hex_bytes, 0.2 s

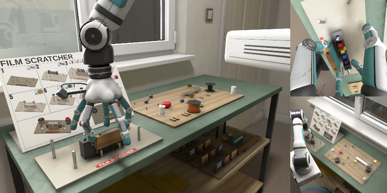R -117 263 553, 1 100 0, 51 -1 86, 86, tips 0 -52 147, 93 -30 143, 27 37 146, -32 45 147, -94 -30 143. Base. Camera 1103, -1 29 96, 100 2 0

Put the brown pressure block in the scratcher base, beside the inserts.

7FE7FD85D8008008008EC8008457F87ED8048067E47D87F88357C77FA815806805800800800
